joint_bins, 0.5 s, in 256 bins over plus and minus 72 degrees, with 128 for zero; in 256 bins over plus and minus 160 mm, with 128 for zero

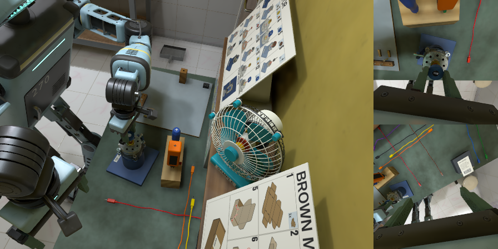R joints 149 52 -103 69 -74 116 -153, 499 -439 423, 0 0 -100, -16 -99 0, 110. L joints 113 -6 -82 74 90 -98 75, 459 -104 204, 0 0 -100, -8 -100 0, 34. Torso joints 455. Base. Camera 728 -528 943, -11 58 -81, 95 30 9

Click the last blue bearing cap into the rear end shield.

128 128 128 128 128 128 128 255 121 124 128 114 132 126 119 55 128 128 128 128
